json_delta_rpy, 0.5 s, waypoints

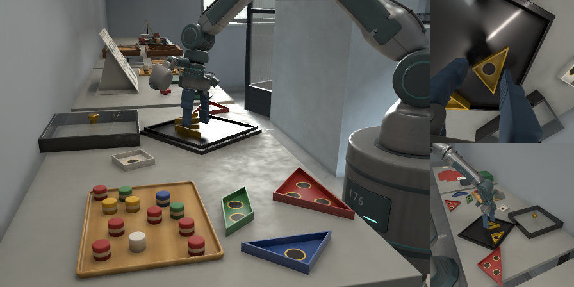R 453 -450 52, 18 7 -98, 90 39 20, 63. Base. Camera 854 653 394, -38 -86 -33, -91 41 0

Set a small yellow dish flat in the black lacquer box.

{"arm": {"position": {"x": -69.8, "y": 52.9, "z": 32.3}, "rotation": {"roll": -2.7, "pitch": 5.7, "yaw": -0.2}}, "base": {"forward": 0.0, "left": 0.9, "turn_left": 0.0}}
